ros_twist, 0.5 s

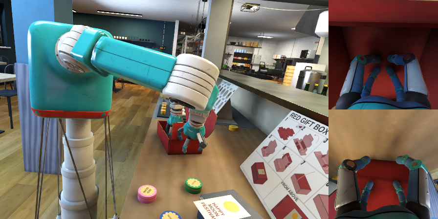R 445 -177 839, 15 46 -87, -69 68 24, 76, tips 0 -45 123, 45 0 123, 0 44 123, -45 0 123. L 456 37 771, 3 2 -100, 74 68 3, 25, tips 0 21 120, 17 0 119, 0 -17 119, -17 0 119. Base. Camera 87 -877 1180, 30 92 -26, 95 -29 10

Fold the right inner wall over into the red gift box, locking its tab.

right_twist: {linear: {x: 0.005, y: 0.084, z: 0.007}, angular: {x: 0.04, y: 0.00, z: 0.01}}
right_gripper: {position: 0.079}
right_thumb: {thumb_x: 0.000, thumb_y: 0.000, thumb_z: 0.000}
right_index: {index_x: 0.000, index_y: 0.000, index_z: 0.000}
right_middle: {middle_x: 0.000, middle_y: 0.003, middle_z: 0.001}
right_ring: {ring_x: 0.000, ring_y: 0.000, ring_z: 0.000}
left_twist: {linear: {x: 0.000, y: 0.000, z: 0.000}, angular: {x: 0.00, y: 0.00, z: 0.00}}
left_gripper: {position: 0.038}
left_thumb: {thumb_x: 0.000, thumb_y: 0.000, thumb_z: 0.000}
left_index: {index_x: 0.000, index_y: 0.000, index_z: 0.000}
left_middle: {middle_x: 0.000, middle_y: 0.000, middle_z: 0.000}
left_ring: {ring_x: 0.000, ring_y: 0.000, ring_z: 0.000}
cmd_vel: {linear: {x: 0.000, y: 0.000}, angular: {z: 0.000}}
